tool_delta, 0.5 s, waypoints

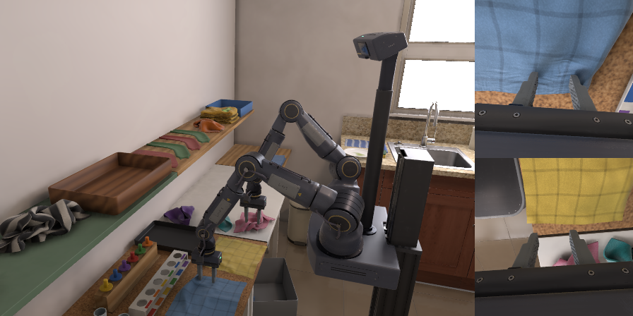R 81 788 1400, 0 100 0, -96 0 28, 45. L -107 912 1154, 0 100 0, -96 0 28, 45. Base. Camera 1670, 0 33 94, 100 -1 0

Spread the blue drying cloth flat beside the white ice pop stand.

R500500501 L500500506500500500494 B500500500
